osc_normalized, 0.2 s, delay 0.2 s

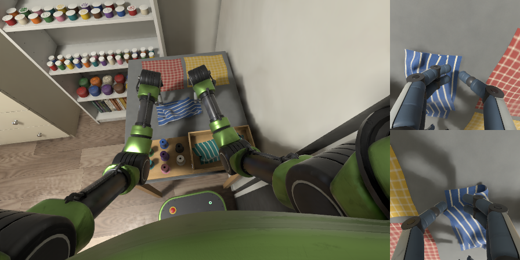R 648 -130 55, 0 0 -100, -99 14 0, 30, tips 0 -24 146, 12 23 147, -12 23 147. L 665 76 55, -1 0 -100, 100 7 -1, 14, tips 0 15 144, 12 -16 146, -12 -16 146. Base. Camera 96 -12 808, 43 -8 -90, -18 -98 0

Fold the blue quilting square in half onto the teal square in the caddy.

[-0.005, 0.000, -0.056, 0.013, 0.002, 0.001, 0.54, 0.000, 0.000, 0.000, 0.000, 0.000, 0.000, 0.000, 0.000, 0.000, -0.003, 0.000, -0.056, 0.000, 0.000, 0.000, 0.72, 0.000, 0.000, 0.000, 0.000, 0.000, 0.000, 0.000, 0.000, 0.000, 0.000, 0.000, 0.000]
